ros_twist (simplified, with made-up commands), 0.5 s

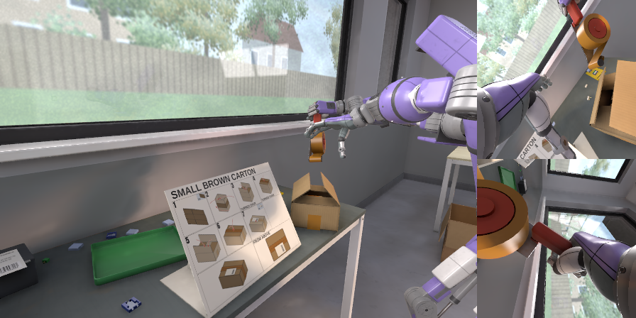R 503 -488 402, 69 -60 -41, 72 60 34, 0, tips 35 66 101, 20 39 70, 5 37 67, -10 35 62. L 525 -109 319, 44 -6 -90, -50 81 -30, 96, tips 15 30 112, 21 -124 112, 4 -125 113, -13 -125 110. Base. Camera 816 808 477, 1 -98 -22, -100 -1 2

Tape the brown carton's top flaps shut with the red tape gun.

right_twist: {linear: {x: -0.014, y: -0.066, z: -0.027}, angular: {x: -0.53, y: 0.11, z: 0.01}}
right_gripper: {position: 0.000}
right_thumb: {thumb_x: -0.002, thumb_y: -0.001, thumb_z: 0.002}
right_index: {index_x: 0.000, index_y: 0.000, index_z: 0.000}
right_middle: {middle_x: 0.000, middle_y: 0.000, middle_z: 0.000}
right_ring: {ring_x: -0.001, ring_y: 0.000, ring_z: -0.003}
left_twist: {linear: {x: -0.001, y: -0.070, z: -0.085}, angular: {x: -0.69, y: 0.80, z: 0.69}}
left_gripper: {position: 0.096}
left_thumb: {thumb_x: 0.000, thumb_y: 0.000, thumb_z: 0.000}
left_index: {index_x: 0.000, index_y: 0.000, index_z: 0.000}
left_middle: {middle_x: 0.000, middle_y: 0.000, middle_z: 0.000}
left_ring: {ring_x: 0.000, ring_y: 0.000, ring_z: 0.000}
cmd_vel: {linear: {x: 0.000, y: 0.000}, angular: {z: 0.000}}
